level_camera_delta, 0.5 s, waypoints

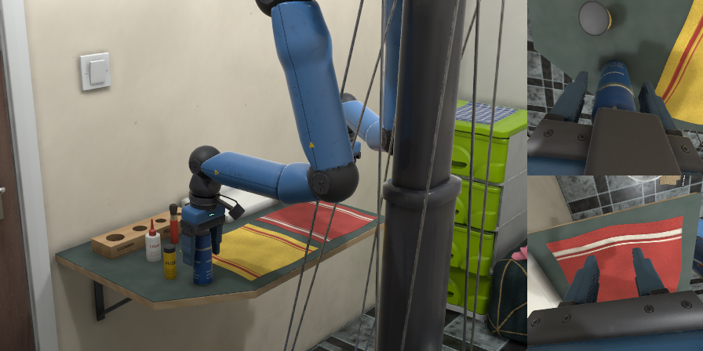R 230 656 1935, 0 100 0, 73 0 -68, 46. L -139 674 1465, -7 100 6, 65 1 76, 71. Base. Camera 1547, 0 31 95, 100 0 0

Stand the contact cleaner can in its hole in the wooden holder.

R500500500 L500500500500500499462 B500500500
